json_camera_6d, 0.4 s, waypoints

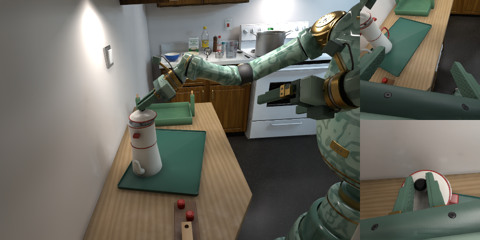R -130 -51 720, -79 60 12, -19 -44 88, 20. L 247 -37 510, -35 11 93, 93 18 33, 110. Base. Camera 1350, -5 -89 -45
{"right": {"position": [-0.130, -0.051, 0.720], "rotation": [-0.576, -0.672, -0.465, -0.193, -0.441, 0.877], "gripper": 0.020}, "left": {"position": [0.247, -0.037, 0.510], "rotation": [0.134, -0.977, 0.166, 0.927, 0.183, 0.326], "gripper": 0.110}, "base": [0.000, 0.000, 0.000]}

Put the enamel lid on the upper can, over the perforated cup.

{"right": {"position": [-0.139, -0.040, 0.730], "rotation": [-0.574, -0.674, -0.466, -0.193, -0.441, 0.876], "gripper": 0.000}, "left": {"position": [0.247, -0.037, 0.510], "rotation": [0.135, -0.977, 0.166, 0.927, 0.183, 0.326], "gripper": 0.110}, "base": [0.000, 0.000, 0.000]}
